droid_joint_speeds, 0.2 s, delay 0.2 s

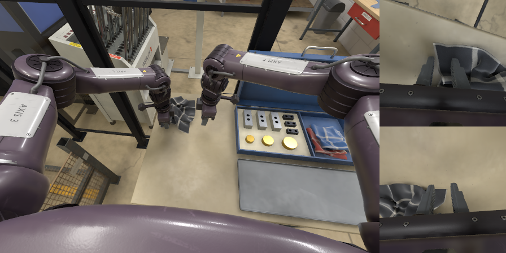R joints 93 10 -106 73 -71 10 58, 535 -2 107, 0 10 -99, -100 -10 -1, 26. L joints 87 25 -117 71 -61 4 60, 561 177 13, 3 1 -100, 98 20 3, 28. Torso joints 768. Base. Head 7 56. Camera 128 9 648, 56 7 -83, 12 -99 0

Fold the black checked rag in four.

[0.00, 0.00, 0.00, 0.00, 0.00, 0.00, 0.00, 0.76, 0.00, -0.02, 0.00, -0.05, 0.01, 0.02, -0.02, 0.87, 0.000, 0.000, 0.000, 0.00, 0.00, 0.00]
